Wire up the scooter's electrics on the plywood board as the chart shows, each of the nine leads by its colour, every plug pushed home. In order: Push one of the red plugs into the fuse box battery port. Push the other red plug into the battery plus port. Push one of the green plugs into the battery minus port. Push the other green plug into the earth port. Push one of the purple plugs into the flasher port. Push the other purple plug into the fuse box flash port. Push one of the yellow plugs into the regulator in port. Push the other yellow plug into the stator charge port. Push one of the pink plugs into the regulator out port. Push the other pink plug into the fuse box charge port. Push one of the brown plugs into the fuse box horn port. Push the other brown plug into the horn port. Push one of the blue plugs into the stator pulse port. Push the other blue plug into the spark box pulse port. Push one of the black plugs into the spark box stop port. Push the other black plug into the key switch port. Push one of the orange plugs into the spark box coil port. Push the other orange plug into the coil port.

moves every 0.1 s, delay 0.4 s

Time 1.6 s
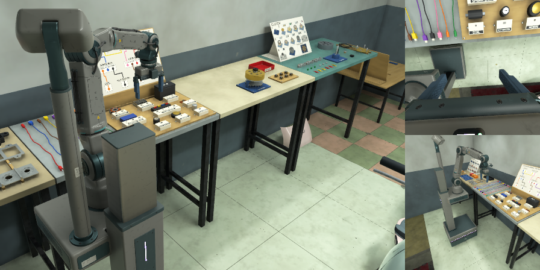C530 R448670628500600500574500568110e406597552

hold
B500500499
B500500496
B500500491
B500500485
B500500480
B500500475
B500500471
R501500500 B500500467
B500500463
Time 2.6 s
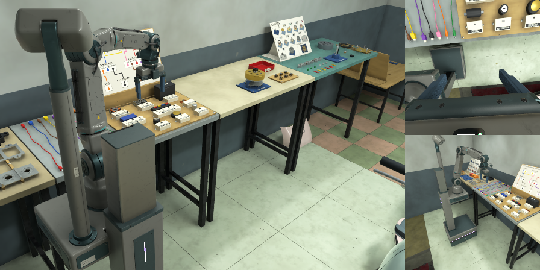C530 R450670628500600500575500566110e407597553

B500500458
B500500454
B500500450
B500500446
B500500442
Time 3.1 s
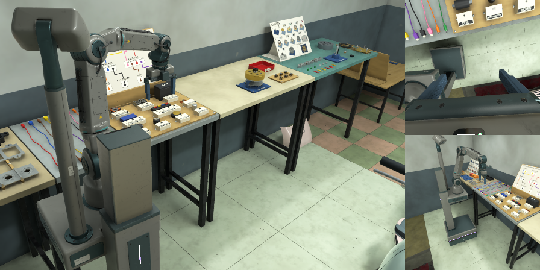C530 R463670624500600500582501557110e412597555

B500500438
B500500435
B500500432
R500500499 B500500428
B500500425
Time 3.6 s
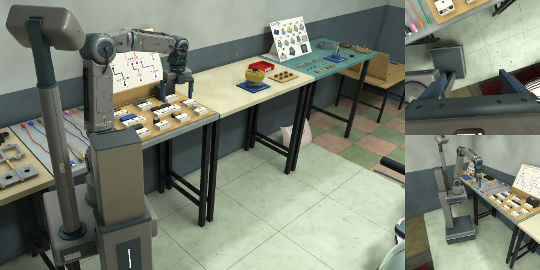C530 R482670616500600500591501540110e419597557

B500500422
R501500500 B500500419
B500500417
B500500414
B500500413
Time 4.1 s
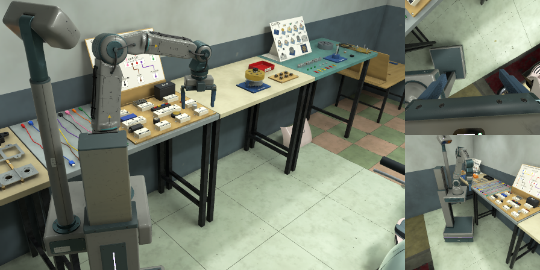C530 R505670598500600500599500517110e430597557

B500500410
B500500409
B500500407
B500500407
B500500406
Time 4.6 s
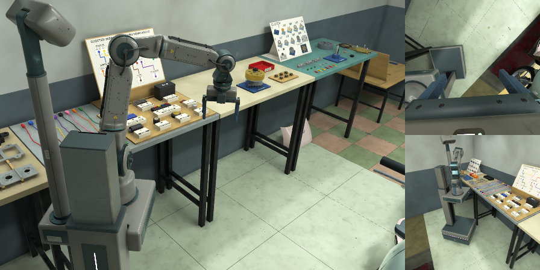C530 R525670572499600500599501487110e442597555

B500500405
B500500405
B500500405
B500500405
B500500405
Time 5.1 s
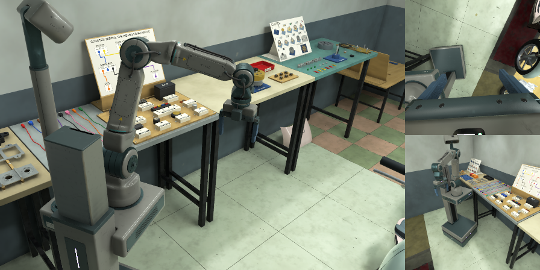C530 R538670537499600500590501456110e453597548

B500500406
B500500407
B500500408
B500500410
B500500411
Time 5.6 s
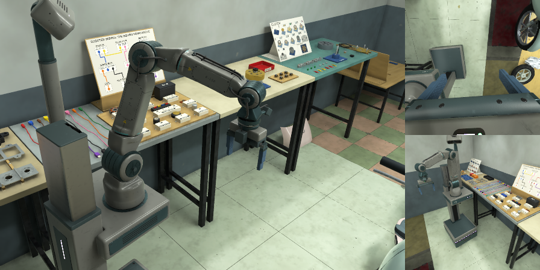C530 R538670500500600500571501429110e461597537

B500500413
B500500415
B500500418
B500500421
B500500423
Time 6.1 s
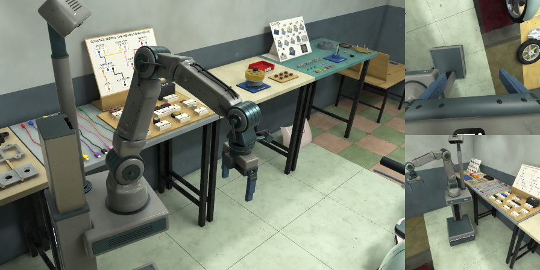C530 R527670466500600500545501411110e466597525

B500500426
B500500430
B500500433
B500500437
B500500440
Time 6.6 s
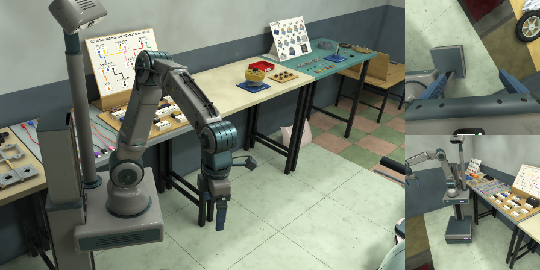C530 R509670439500600501519501402110e467597514

B500500445
B500500448
R501500501 B500500452
B500500456
B500500461
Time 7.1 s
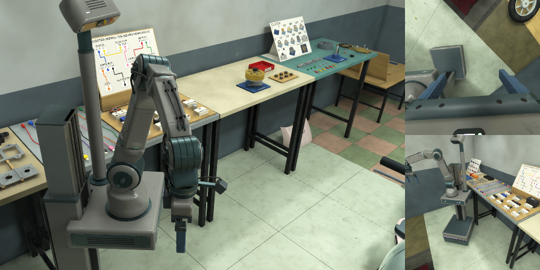C530 R489670423500600501496501400110e465597505

B500500466
B500500470
B500500475
B500500479
B500500484
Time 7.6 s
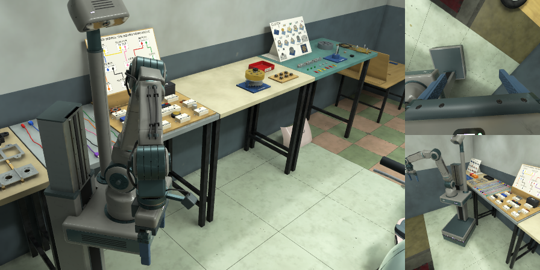C530 R474670414500600501480501402110e463597500

R501500500 B500500488
B500500493
B500500499
B501500505
B503500511
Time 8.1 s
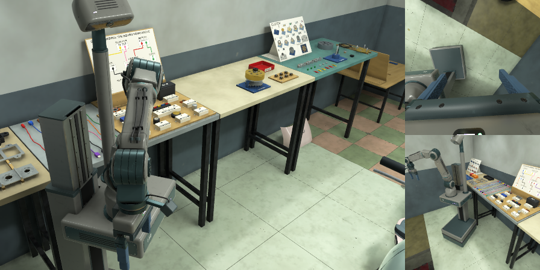C530 R466670411500600501473501404110e462597497

B506500518
B508500525
B510500531
B512500537
B514500542
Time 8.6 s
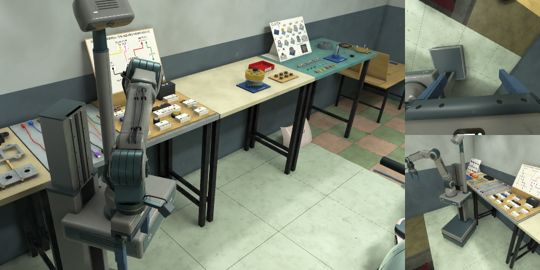C530 R468670411500600501473501404110e463597497

R501500501 B516500547
B518501553
B520501559
R501500500 B521501564
B523501567
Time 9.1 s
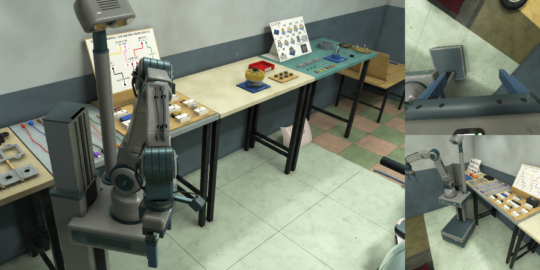C530 R486670415500600501485501401110e471597501

B524501572
B526502577
B527502581
B528502584
B528502585
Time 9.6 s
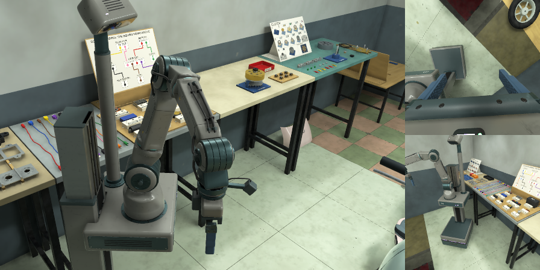C530 R516670428500600501506501400110e485597510

B529503589
B530503591
B531503592
B531503591
B531503592
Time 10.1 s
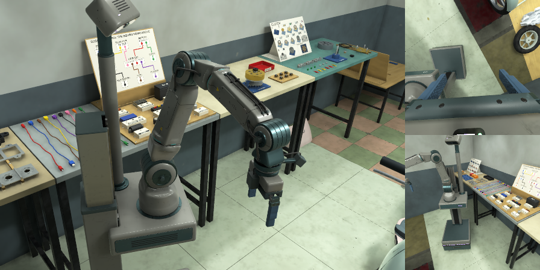C530 R551670455500600500534501406110e498597525

B531503592
B531503591
B531503591
B531503589
B530503587
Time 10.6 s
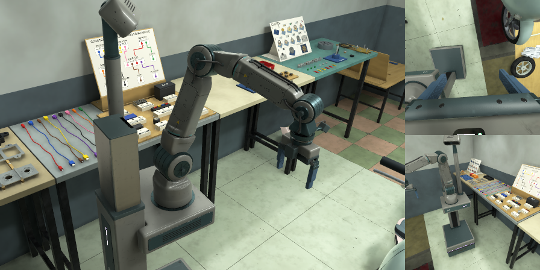C530 R580670497500600500563501422110e507597545

B529503584
B528503582
B527503579
B526503576
B525502572
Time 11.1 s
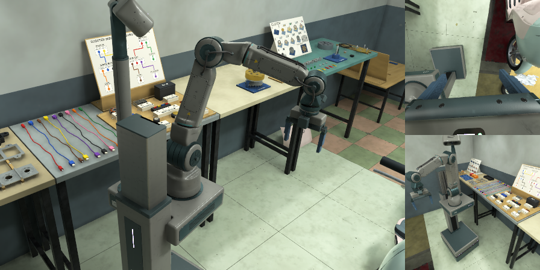C530 R594670544499600500584501446110e510597567

B523502567
B522502563
B520502560
B519502555
B516502549
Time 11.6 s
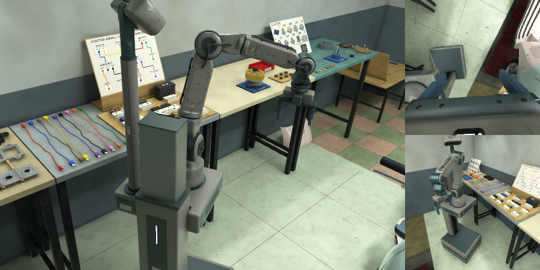C530 R593670587499600500596500471110e506597586

B515502544
B513501538
B511501533
B508501526
B506501522
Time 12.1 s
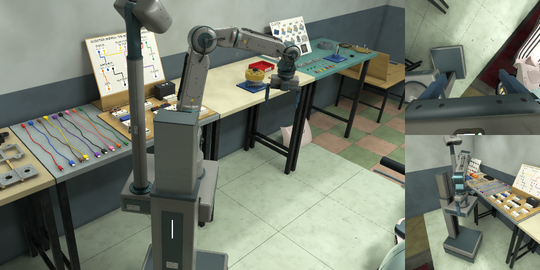C530 R586670617499600500600500490110e501597598

R500500499 B505501516
R501500499 B503501510
hold
hold
hold
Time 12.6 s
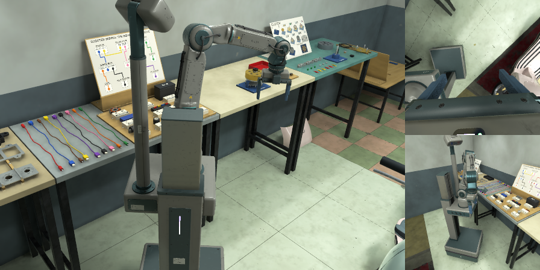C530 R580670631500600500600500500110e498597603

hold
R492500499 B500500500
R482500497499499500495
R469499494498498499500
R462501493497498500500
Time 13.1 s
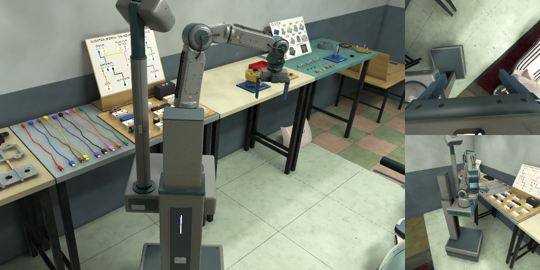C530 R580670632500600500600500501110e498597603

R454502491497498500495e514500409
R444501489496497499500e512507415
R434498488495496498495e504511427
R429499487493495498500e500512445
R429500488492494498496
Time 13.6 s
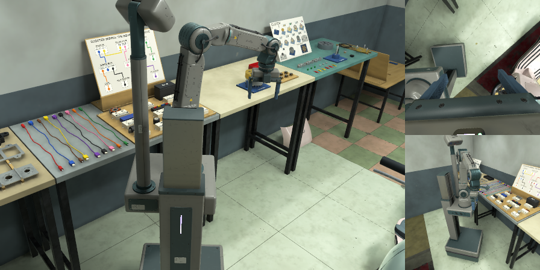C530 R567670629500600497600500503100e499594574

R429501488492494499500
R428501487492494499495
R428502487491494499500
R428502487491494499495
R428503487490494499500
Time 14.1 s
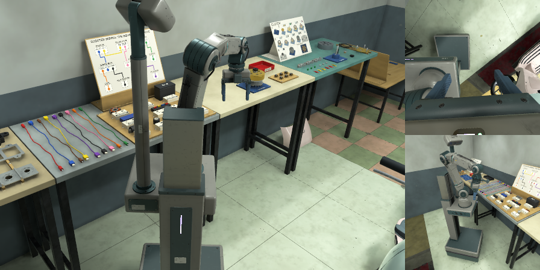C530 R534670622507599487599495512091e501600546

R428504487490493499495
R428504488490493499500e500492521
R428504488490493499495e498490528
R428505487489493499500
R428506487489493499496
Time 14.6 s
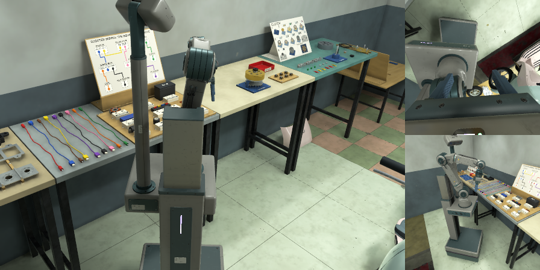C530 R499671614514596475597492523076e500601543

R427506488489494498500
R427507487489494498495
R427508487489493499500
R427508487489493499495
R428508488490494499500
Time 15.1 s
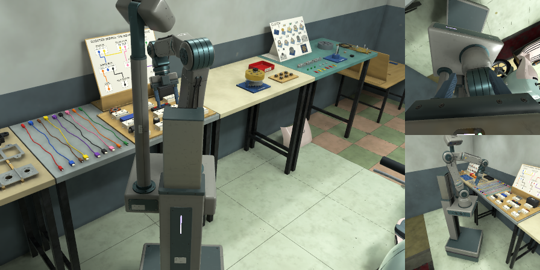C530 R464673606524589462592491537067e495595560

R427509488490494499495
R427510487490495499500
R428511487490495498495
R428512487491495498500
R428512487491495499495
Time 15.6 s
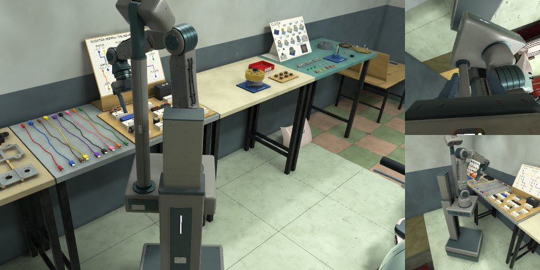C530 R429677599534581453587492549052e476595590

R428512487491495499500
R429512487492496499496
R431513487493497499500
R437512488494497499495
R447511490495498499500
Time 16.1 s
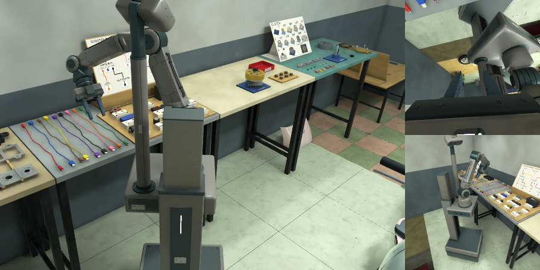C530 R393681591543572446581496559042e446610611

R458509493496499499495
R472507496
R484505498498500500500
R493502499
hold
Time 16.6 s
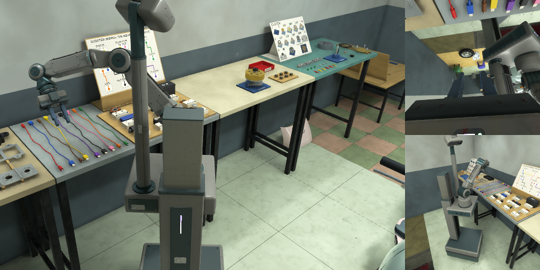C530 R363686584549566443577499564028e419633613

hold
hold
hold
R500501500
R500505500e500505498
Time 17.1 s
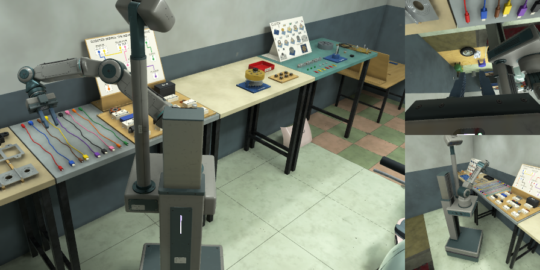C530 R357687583550564442576500564028e415638612

R500512500e500511498
R500519500e500518499
R500524500e500521501
R501526500e500523501
R501525500e500523500
R501524500e500524500
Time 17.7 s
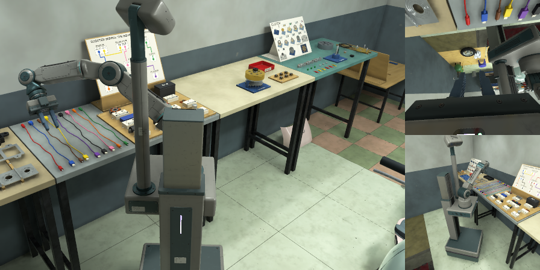C530 R357692583549564441577500564028e415642611

R500523500e500524500
R500522500e500523500
R500521500e500522500
R501521500e500522500
R501523500e500523500
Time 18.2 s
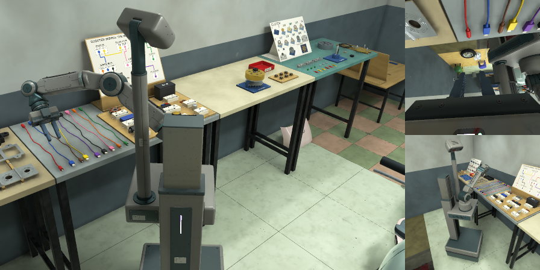C530 R357705583549564441577500564028e415654612

R500523500e500524500
R500523500e500523500
R500522500e500522500
R501518500e500521499
R500512500e500518499
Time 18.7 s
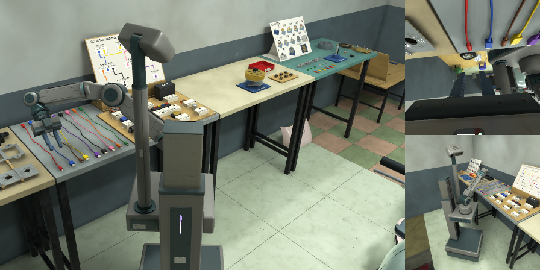C530 R357716583549564441577500564028e415666612

hold
hold
hold
hold
hold
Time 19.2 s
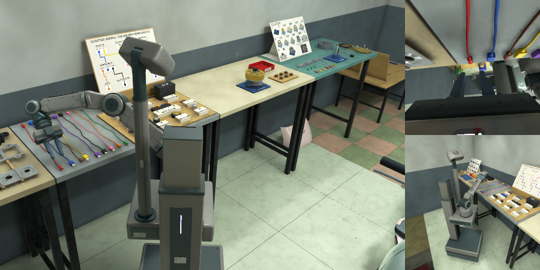C530 R357724583550564441576500564028e415675611

R501501499500500500497
R502506496499499500497
R504511493
R505516490499499499500
R506518490499499499500
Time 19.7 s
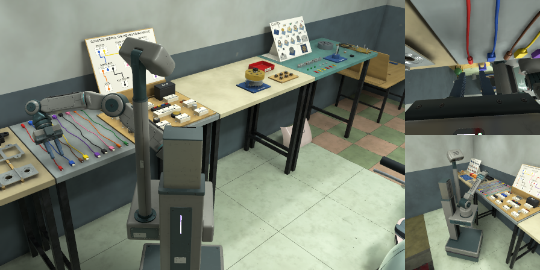C530 R357724583550564441576500564025e415675611

R505518492
R504515495
R503510497
R501506498
R501503499
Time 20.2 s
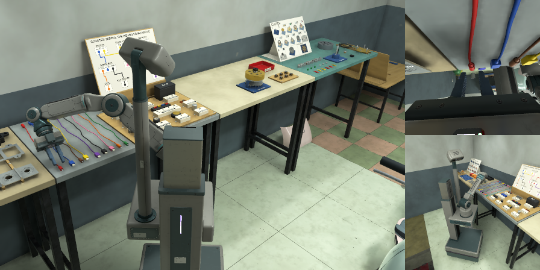C530 R359732579551563441575500566025e415675612

hold
hold
R500500501500500500475
hold
R500500500
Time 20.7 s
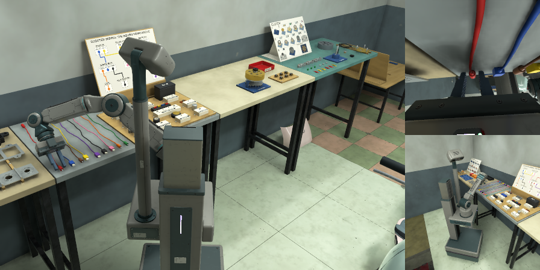C530 R360735578551563441575500566025e415675612

hold
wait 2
R498492504500500505500
R495483508502500511500
R492471513504501523500
R489464516506501533500
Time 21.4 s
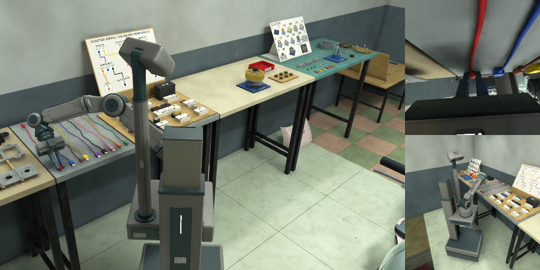C530 R360735578551563441575500566012e415675612

R489461518507501539500
R489463517508502540500
R489466515509502541500
R490466515509503541500
R490466516510504541500
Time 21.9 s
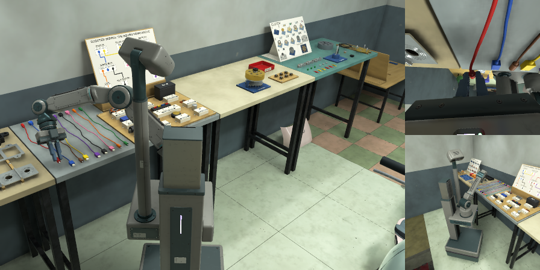C530 R356723583525579444572524566012e431658612

R490464519510505540500
R493458524512507536500
R497452532513510528500
R507450540513512514500
R518454546512514500500
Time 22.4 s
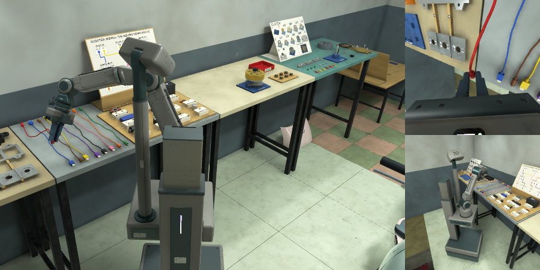C530 R350706591462581456544558569012e461638604

R531463550512514489500
R542473550511514483500
R550483550510513480500
R554489550509512479500
R555492549508510479500
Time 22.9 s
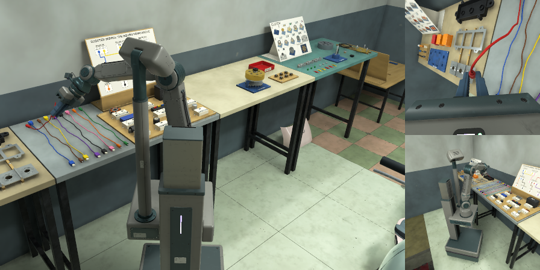C530 R353683610434573483541554574012e475632591

R556493549507508480500
R556493549506506483500
R556493549505504485500
R557493548504503487500
R557493549503502490500
